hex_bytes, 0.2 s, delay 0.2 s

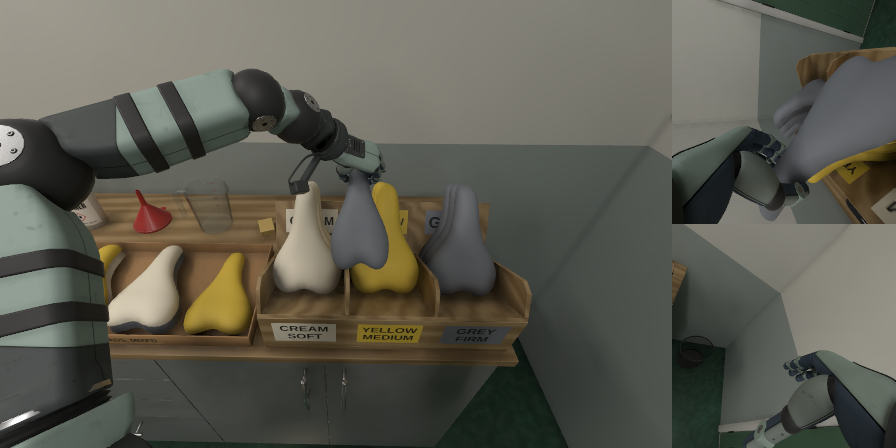R 532 206 117, 1 100 0, 74 -1 67, 81, tips 13 -10 103, 18 89 104, 3 90 105, -11 90 102. L 44 318 497, 2 83 56, -100 0 4, 32, tips 13 -16 104, 17 -61 105, 3 -60 105, -10 -59 102. Base. Head 23 41. Camera 1547, 0 66 75, 100 0 0

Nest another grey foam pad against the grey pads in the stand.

7FC8018018008008000008008008008008008008008008008008008007F658F7E18006F97EFCE57FB7D97F48038327F780582F7F47FE80E7F7800800800800800
